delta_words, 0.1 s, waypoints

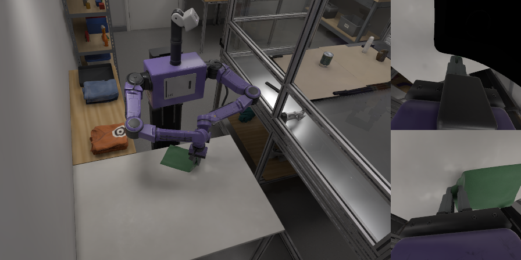R 100 1248 1003, 0 100 0, -97 0 24, 14. L 126 1250 1122, 0 100 0, -97 0 24, 4. Base. Camera 1329, 5 70 71, 100 -7 0

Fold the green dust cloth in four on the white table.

R left 25 up 21 away 4 tipaway 0 close 6 L left 23 up 20 away 4 tipaway 0 close 4 B500500500
